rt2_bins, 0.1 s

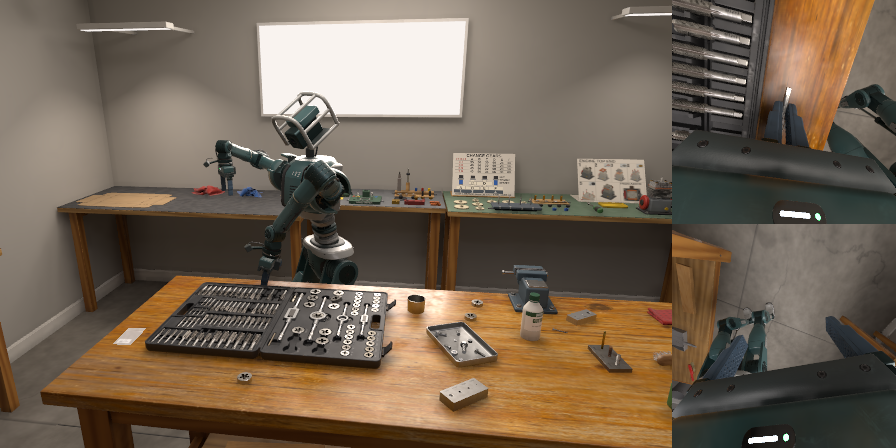R 301 -368 241, 0 1 -100, 0 -100 -1, 110. L 352 274 18, 20 -14 -97, -61 -80 -1, 7. Base. Camera 872 1869 756, -44 -85 -29, -89 46 -1

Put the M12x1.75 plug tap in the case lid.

0 128 128 128 128 128 128 0 128 128 130 128 128 128 255 128 128 128
